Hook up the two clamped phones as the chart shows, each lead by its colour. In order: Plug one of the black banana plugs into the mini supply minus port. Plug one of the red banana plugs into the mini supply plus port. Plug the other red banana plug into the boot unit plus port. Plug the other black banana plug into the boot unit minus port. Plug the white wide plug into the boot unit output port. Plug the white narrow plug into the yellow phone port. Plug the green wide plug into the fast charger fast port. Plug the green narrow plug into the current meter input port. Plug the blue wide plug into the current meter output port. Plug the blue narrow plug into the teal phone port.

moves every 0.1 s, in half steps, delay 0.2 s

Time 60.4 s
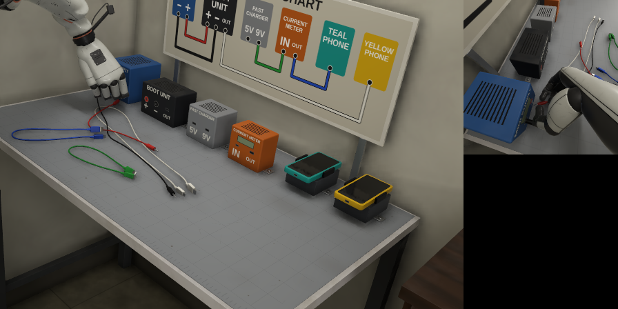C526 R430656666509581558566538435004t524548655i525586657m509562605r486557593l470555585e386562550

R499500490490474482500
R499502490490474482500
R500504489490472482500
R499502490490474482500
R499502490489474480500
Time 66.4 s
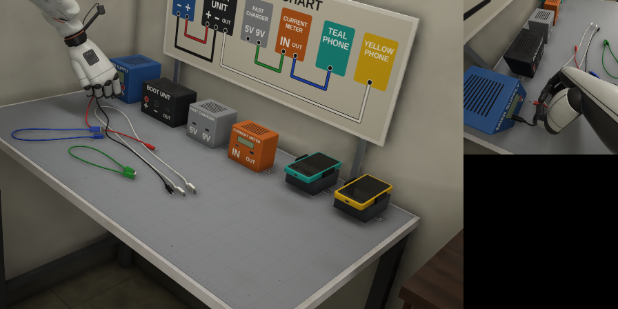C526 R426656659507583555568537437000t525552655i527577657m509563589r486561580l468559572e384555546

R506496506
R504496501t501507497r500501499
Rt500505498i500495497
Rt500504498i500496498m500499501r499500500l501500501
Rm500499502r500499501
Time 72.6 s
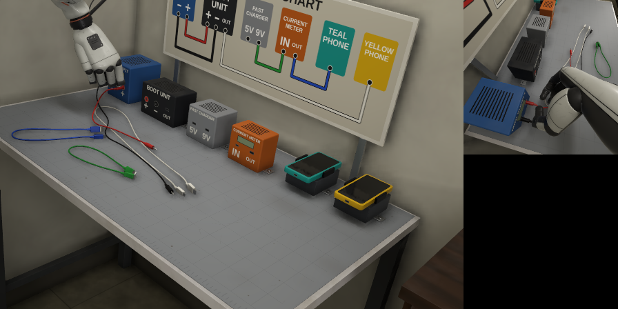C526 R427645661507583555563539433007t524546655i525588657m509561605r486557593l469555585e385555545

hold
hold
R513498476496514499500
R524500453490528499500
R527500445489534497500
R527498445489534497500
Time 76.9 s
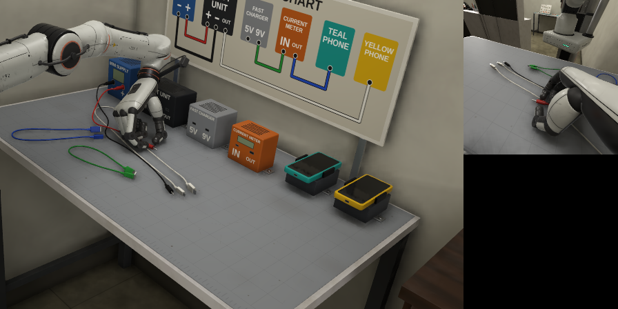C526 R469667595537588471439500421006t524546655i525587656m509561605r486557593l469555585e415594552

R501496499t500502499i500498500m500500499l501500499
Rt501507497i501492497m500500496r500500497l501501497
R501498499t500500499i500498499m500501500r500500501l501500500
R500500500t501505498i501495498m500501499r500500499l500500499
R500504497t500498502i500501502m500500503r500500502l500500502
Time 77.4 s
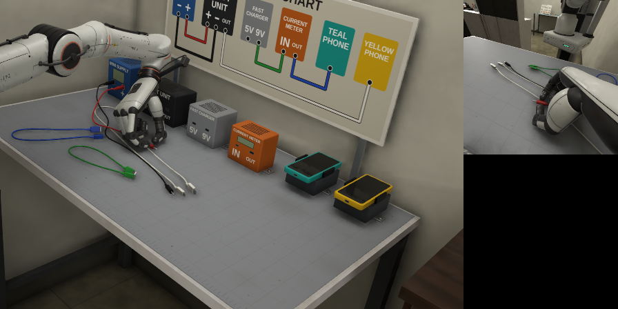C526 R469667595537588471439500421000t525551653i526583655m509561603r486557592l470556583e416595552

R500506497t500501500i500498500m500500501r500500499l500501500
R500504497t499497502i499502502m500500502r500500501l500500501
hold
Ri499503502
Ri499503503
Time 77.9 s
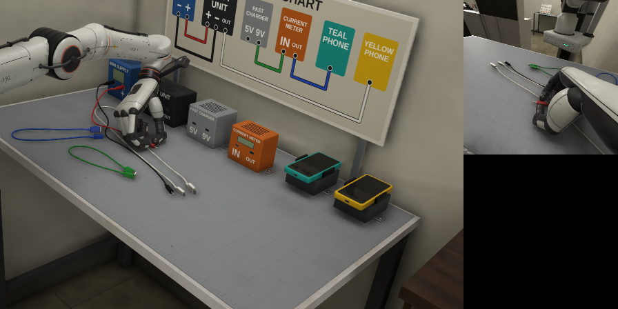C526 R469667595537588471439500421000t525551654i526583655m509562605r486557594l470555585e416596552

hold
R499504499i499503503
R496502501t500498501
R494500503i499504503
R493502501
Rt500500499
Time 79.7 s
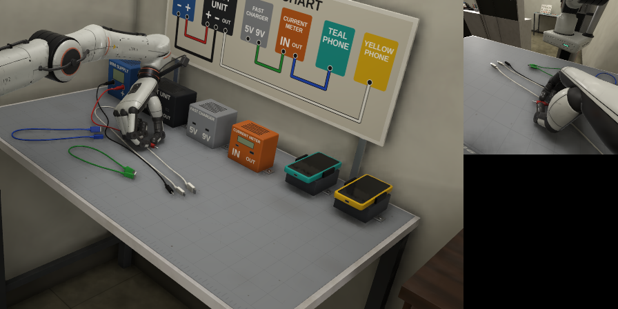C526 R469667596537588471439500421000t524555654i526582656m509562606r486557593l470555584e415598552

R497474497501500499500t501503499m500500495r500501496l500501497
R499462496t501504499i501496499m500500496r500501496l500501497
R499464493m500500496r499500496l500501497
R499482493m500500496r499501496l500501497
Ri500497498m500500496r500501496l500501497
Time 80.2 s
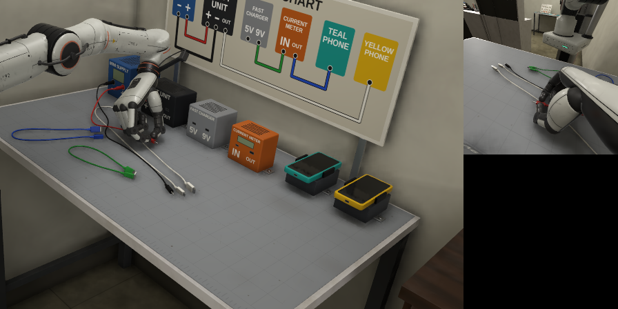C526 R469662596538588472439501420000t525554654i526580657m509562598r486558587l470557579e415592552

Rm500501497l500501497
Rm500501497r500502498
hold
hold
hold
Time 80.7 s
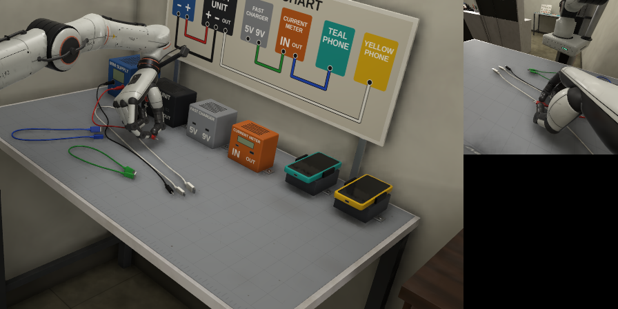C526 R469660596537588472439500421000t525554654i526580656m509563592r486560582l469558574e415591551

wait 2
R487488504503488500500
R477480511508476500500
R470474518511470500500m500501500
R470474521511468500500t500504498i501496498m500501499r499501499l501501499
R469474523511466503500t500505498i501495498m500501498r499501498
R469476523511466503500t500506497i501495497l500501499
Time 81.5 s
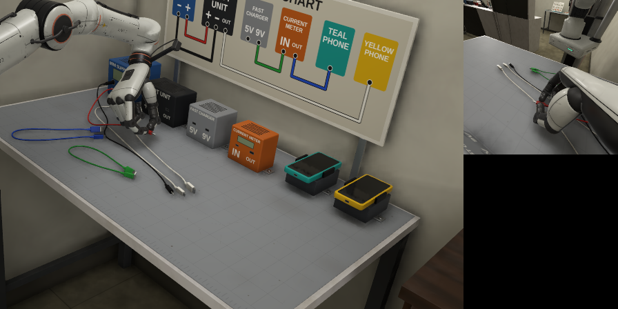C526 R465658599541589481451504413000t525554654i526580656m509563592r486560582l469558574e410578550

R470482521513466501500t501507497i501494497l500500499
R470486521513466501500t501508496i501493496
R473488521510466501500r500501499
R473490521510466501500m500500499
R475494520511466503500
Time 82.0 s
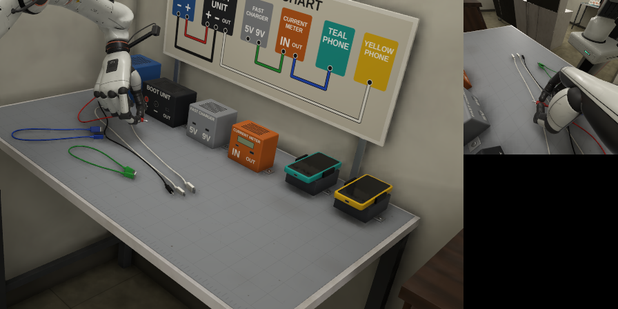C526 R457653608543590507485515402000t524555654i526580656m509564590r485561580l469559573e398557544

R475496520511466503500
R476496521510466501500
R476496521510466501500
R476498521511466500500
R479498521513466501500
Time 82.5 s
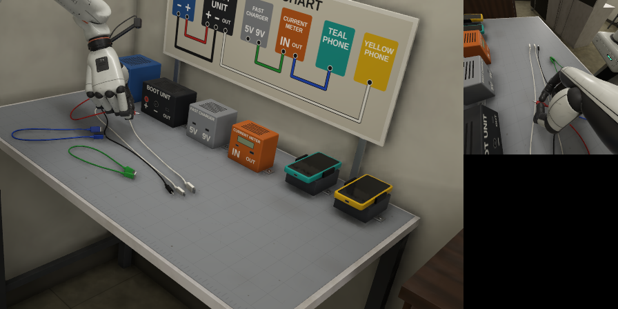C526 R450652616536589529517524404000t524555654i526580656m509564589r485561580l469559572e392546537

R479498521511466503500
R479496521510466501500
R480494523510466501500
R480492523510466501500
R483494523510468501500
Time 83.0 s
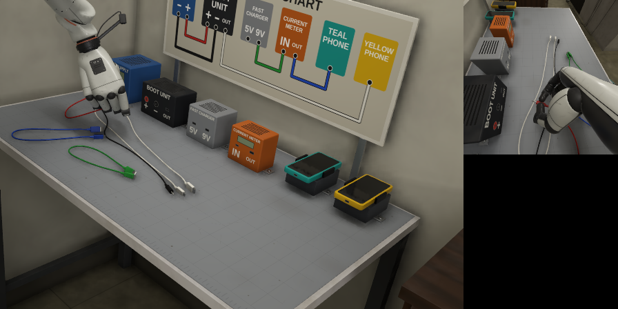C526 R444652624523585547546533418000t524555654i526580656m509564589r485561580l469559572e388538530

R487496524510470501500
R497504523510476501500
R506514520507484501500
R508520517503492500500
R510518513t501507497i501494497
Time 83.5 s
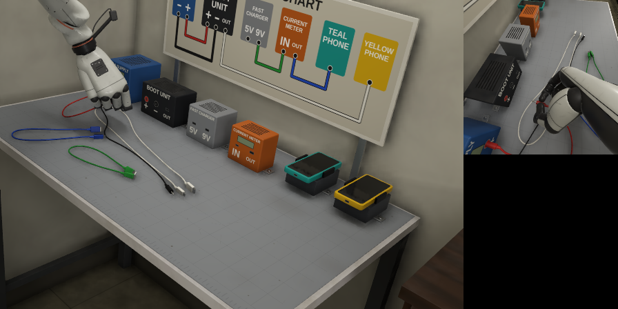C526 R440653632509580559566540436000t524555654i526580656m509564589r485561580l469559572e388536527

R507510507t501506497i501495498
Rt500504498i500497499
Rm500500501
Rm500500502r500499501l501499501
hold
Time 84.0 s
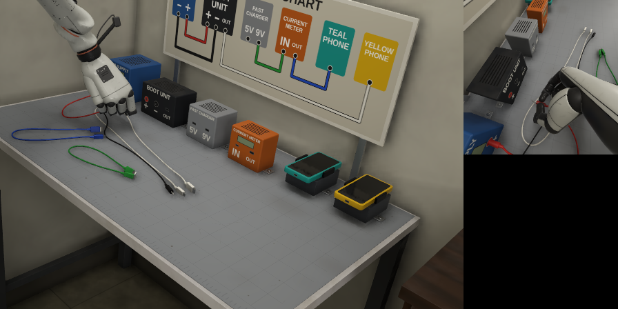C526 R441656634507580560567540438000t524555654i526580657m509564589r485561580l469559572e389538529

hold
hold
R501496499
hold
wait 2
R516496518497498503500
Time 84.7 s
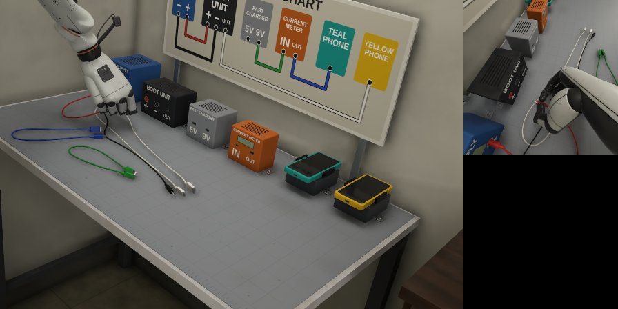C526 R442656634507580560567540438000t524555654i526580657m509564591r486560581l469558573e390538529

R533494538494498506500
R541494547493498504500i501496498
R537494542494498503500t501505498i501495498r500501499l500501500
R521494524497498503500t501506497i501494497m500500499l500501499
Rt501507497
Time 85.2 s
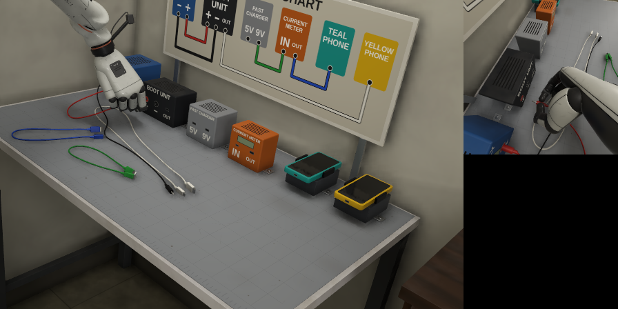C526 R449655643504583555567539437000t524555654i526580657m509564591r486561581l469559573e394546536

Rt501508496i502493496
Rt500505498i501495498m500500499r500500499
R500498500t500504498i500497498
R504496504501500499500m500500501r500500501l501500501
R507494507
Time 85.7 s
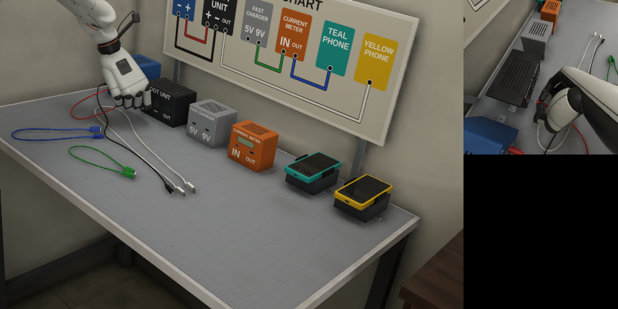C526 R450655645503583555567540437000t524555655i526580657m510564589r486561580l468559572e395547537

R508494508501500499500l501499501
R507494510
R507496507
R504498504
R504496504i501496498
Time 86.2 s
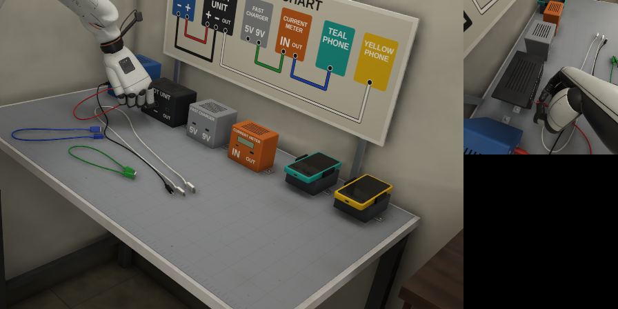C526 R452655647503583556567539437000t524555654i526580656m510564590r486561581l469559574e396549539

R503496503t502505498i501495498r499500499
R503496500t502506497i501494497m500500499l500501499
Rt502507497i501493497
Rt502508496r500501499
Ri502492496
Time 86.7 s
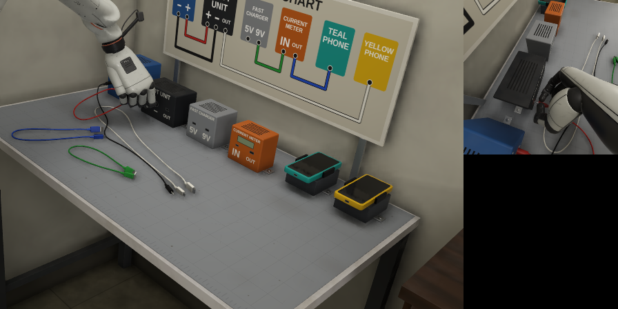C526 R453654648504583556567540437000t524555654i526580657m510564590r485561580l469559573e396550539

hold
R497498494497498500500
R494498492494496503500
R494500492494498506500t501507497i500494497r500500499
R497500494494498506500t501504498i500496498m500500499
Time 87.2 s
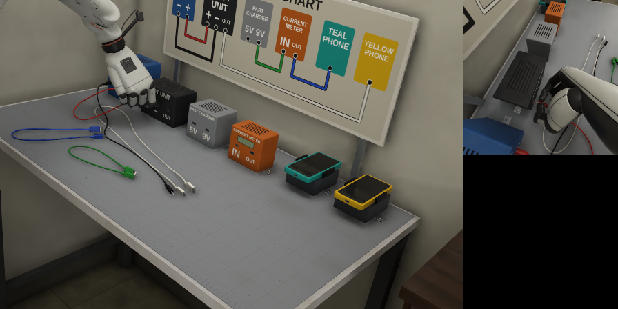C526 R453655647503584555568539437000t524555654i527580657m510564589r485561580l468560573e396550539

Ri500497498m499500500
Rm500500501r500500501l501499501
Rm500500502
Rr500499501
hold
R503498500500498500500
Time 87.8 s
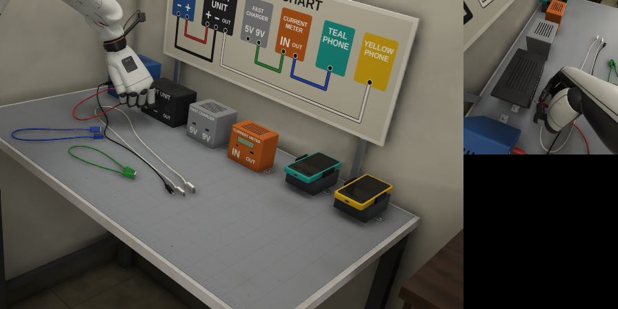C526 R452655647499585552567539437000t524555654i526580656m509564591r486561581l469559573e397551540

R506500503499494499500
R506500503
R504498504
hold
R501498499
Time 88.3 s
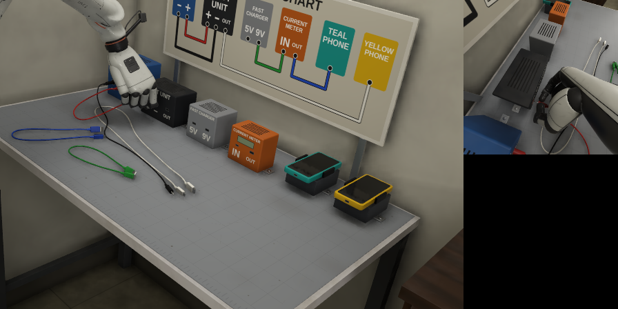C526 R453655648498586551569538438000t524555654i526580656m509564591r486560581l469558573e397552540

R501496499
hold
hold
hold
Rt501506497i501495498m500499501r500500501l501500501
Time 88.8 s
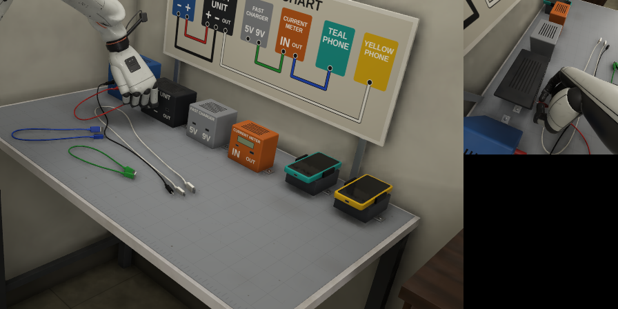C526 R453655648499586551569538438000t524555654i526580656m509564591r486560581l469558573e397552541

Rt501508496i501493497r500501500l501500500
R501498501m500500499r500501499
R503498503l500501499
R504498504t502509496i502491496m500501498r499500498
R504496504t502511495i502490495
Rt503512494i502488494
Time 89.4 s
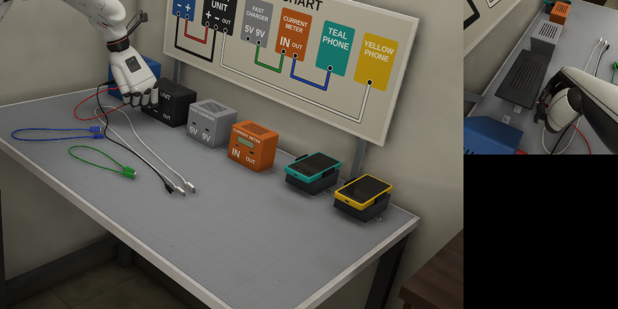C526 R454655649499586551569538438000t524555654i526580657m509563590r486561580l469559573e398553541

R503498500t503514493i502486493
Rt503516492i503485492
Rt504517490i504483490
Rt504516491i503485491r500501499l501500499
Rt502511494i498489494
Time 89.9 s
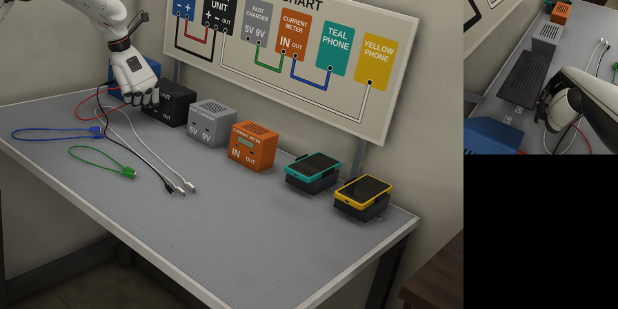C526 R454655649499586551569538438000t524556654i530580657m509564589r485561580l468559573e398553541

R503494503500498500500t501508496i496492495
R497498497t503506497i501493496
R496498493t502503499i501496498
R494498492t501501499i500498498m500499502r500499502l501499502
R494498492m500499504r500498504l501499503
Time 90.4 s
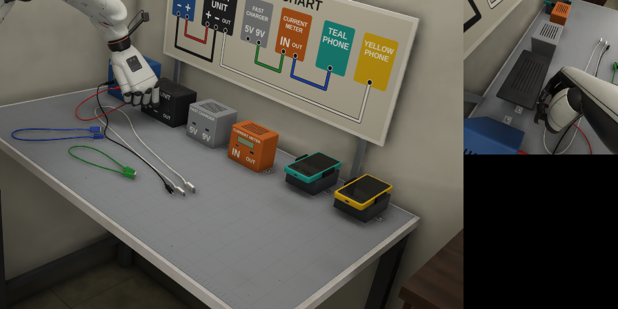C526 R454655649499586551569538438000t524555655i526580657m509564589r486561579l469559572e398553541

Rm500499505r500498504l501499504
Rm500499504r500499503l501499503
hold
hold
Rt500504498i501496498m500500501r500500501l501500501
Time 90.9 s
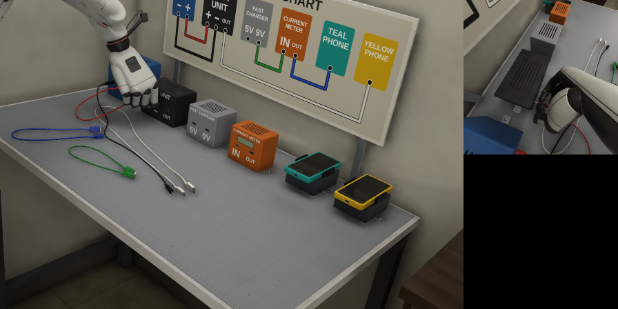C526 R454655648498586551569538438000t524554654i526580656m509562595r486559584l469558576e398553541

Rt500507497i501493497m500501499r500500499l501500500
Rt500508496i502492496m500501497r500501497l500501498
Rm500501496r500501496l500501497
R500498500m500501497l500501497
R503498503t499508496m500501497r500501498l500501498
R506496506r499501498
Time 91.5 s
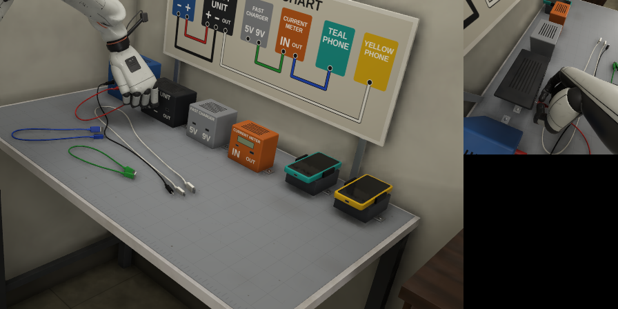C526 R454655648498586551569538438000t524554654i527580657m509563592r486560582l469558575e398553541

R506496506t500510496i501490495
Rt502511495i502489494
Rt502513494i502487493
Rt503514493i503485491
Rt503516492i503483490r500501499
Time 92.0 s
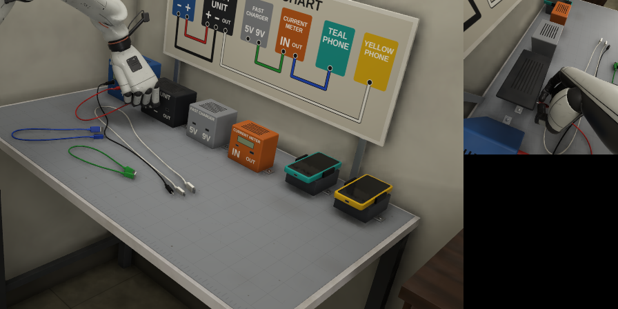C526 R454655649498586551569538438000t521555654i526580657m509564589r485561580l468559573e398554542

Rt503512494i502487493
R501496501t500504498i498494497r500500499
Rt500499500i497501500r500499500
Rt501498500i499502500
Rt501498500i499503500
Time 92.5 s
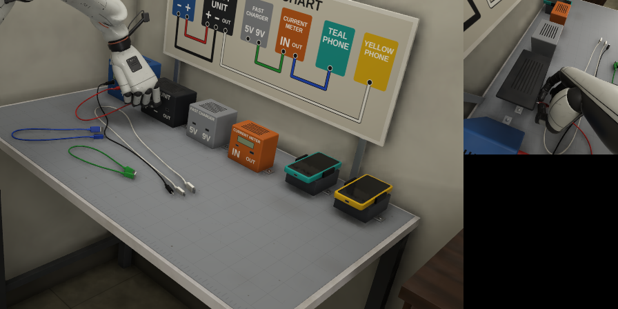C526 R455655649498586551568538438000t520555654i527580657m509564589r485561579l468559573e398554542

Rt500497500i499503500
Rt500495500i499505500m500499502r500500502l500499502
Rt502495500i500503499m500499508r500499502l500500504
Rm500497510r500498508l501498507
Rt502498500i499500500m499499510r500498506l501499504
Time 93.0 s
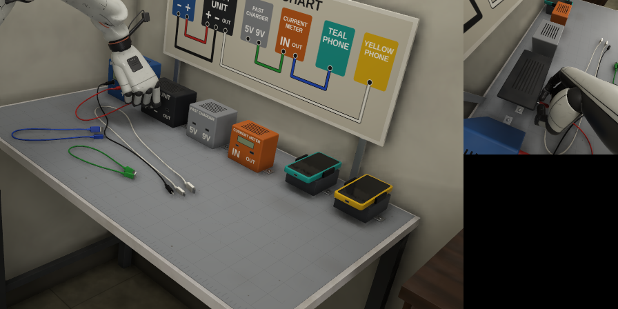C526 R455655650498586551569538438002t521550654i526585657m509563591r486560581l468559574e398554542

Rm499500507l502497505
Rm500500503r500500503l501498504
Rm500501503r500500503l501498504
R494498492504502496500i500499500r500500503l500500503
R489498486508504494500t501500501r500500503
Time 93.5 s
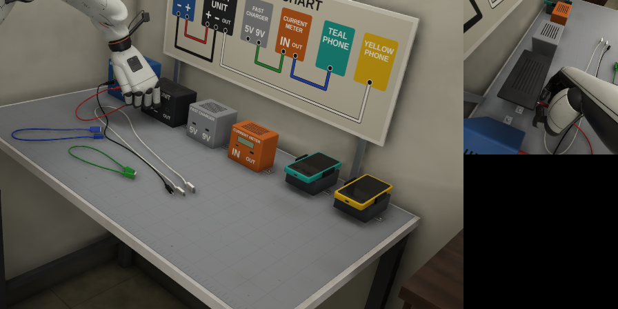C526 R455655650498586551569538438005t523547654i525586657m509561603r486558589l469555582e398554542

R486498483510506493500m500500501r500500503
R487498484508506492500
R490500490506502494500l501500500
R496498496
hold
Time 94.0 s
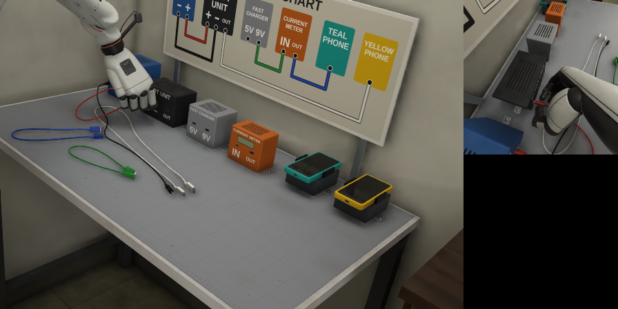C526 R452656647505582557569538438005t524547655i525586657m509562605r486557593l469555585e395548538

hold
Rt500505500i501494500
hold
Rt500505499i501494499
Rt500503499i501494499
